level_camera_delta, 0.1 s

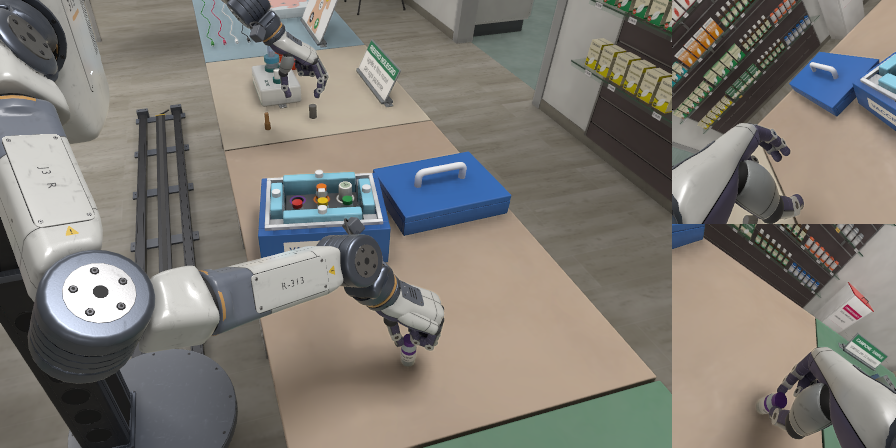R 114 668 522, 1 100 0, 100 -1 8, 8, tips 15 28 124, 16 59 126, 7 44 73, -10 40 65, -21 39 58. L -84 535 1141, 0 100 0, -100 0 -8, 52, tips 15 -13 125, 24 -80 125, 6 -80 125, -10 -40 66, -21 -39 59. Base. Camera 728, -1 64 77, 100 1 0

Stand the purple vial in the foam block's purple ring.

R500500500500500500492t501514496i502488496m500500497r500500497l501500497 L500500500500500500499t500500500i500500500m500499500r500500499l500500500 B500500500
